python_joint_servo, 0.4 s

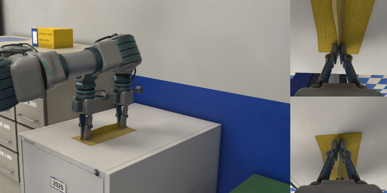R joints 114 12 -116 66 109 -72 49, 639 -63 20, 0 1 -100, -1 -100 -1, 3. L joints 100 8 -92 95 86 -89 86, 468 -61 20, -1 1 -100, 0 -100 -1, 5. Torso joints 167. Base. Camera -285 -963 443, 74 63 -24, 65 -76 3
right.servo_j([1.994, 0.208, -2.023, 1.150, 1.910, -1.257, 0.860])
right.gripper.move(0.003)
left.servo_j([1.752, 0.144, -1.603, 1.654, 1.498, -1.546, 1.508])
left.gripper.move(0.005)
torso.move(0.167)
base.move(0.000, 0.000, 0.000)

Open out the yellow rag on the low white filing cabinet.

right.servo_j([1.992, 0.206, -2.018, 1.146, 1.913, -1.258, 0.859])
right.gripper.move(0.005)
left.servo_j([1.752, 0.148, -1.604, 1.655, 1.500, -1.551, 1.506])
